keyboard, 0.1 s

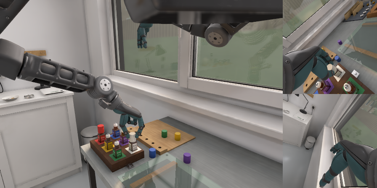R 6 11 1035, 0 100 0, -27 0 96, 96, tips 15 -12 123, 21 106 124, 4 106 125, -13 107 122. L -46 337 634, 0 100 1, -96 0 -28, 17, tips 15 -30 123, 24 -61 124, 8 -63 125, -10 -41 58. Camera 432, -1 27 96, 100 3 0

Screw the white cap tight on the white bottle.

L> f1 s1 e10 x15 thumb 0 5 3 index 0 -2 1 middle 1 -3 2
